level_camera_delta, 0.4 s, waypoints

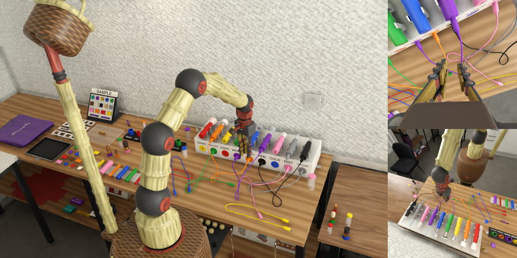R 124 1152 1437, 0 100 0, 66 0 -75, 23. Base. Camera 1319, -6 57 82, 99 11 0

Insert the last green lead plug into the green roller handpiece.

R460500480499573501500 B500499500
